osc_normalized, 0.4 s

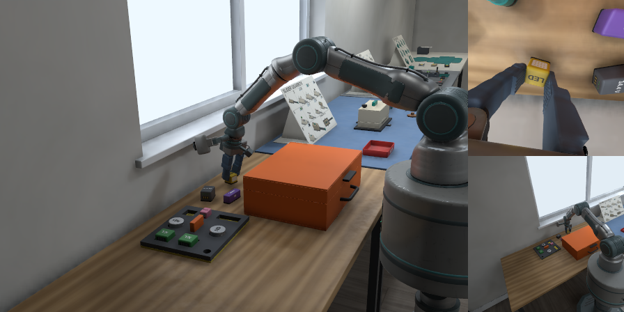R 785 -14 42, 25 -3 -97, 12 99 0, 35. Base. Camera -247 1276 685, 58 -75 -32, -80 -60 -3

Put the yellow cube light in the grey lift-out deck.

[-0.082, 0.363, 0.338, -0.003, 0.002, 0.121, 0.99, 0.000, 0.000, 0.000]
